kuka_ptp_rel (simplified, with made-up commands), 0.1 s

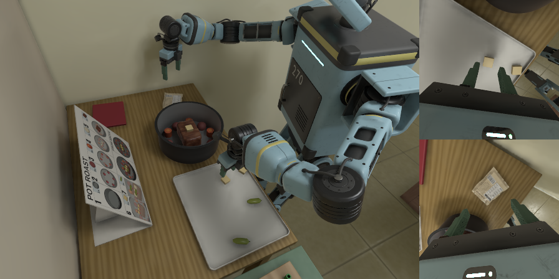R joints 75 34 -53 70 64 -105 63, 559 -308 178, 0 0 -100, -60 -80 0, 92. L joints 89 50 -105 118 74 -67 12, 375 196 74, 7 -12 -99, -86 -52 0, 41. Torso joints 519. Base. Camera 579 716 808, -16 -67 -72, -99 14 8

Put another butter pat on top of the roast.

L: PTP_REL {A1 -0.41, A2 -0.13, A3 -0.14, A4 -0.27, A5 -0.41, A6 0.31, A7 0.00}
